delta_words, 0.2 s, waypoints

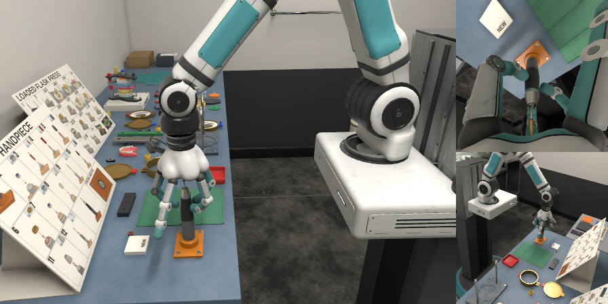R -98 451 651, 0 100 0, 100 0 -5, 29, tips 0 -23 133, 113 -36 129, 13 18 133, -14 18 133, -113 -36 129. Base. Camera 558, -1 44 90, 100 1 0

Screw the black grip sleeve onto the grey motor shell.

R left 1 cw 12 close 9t500505500i500500500m497496500r503496500l501500501 B500500500
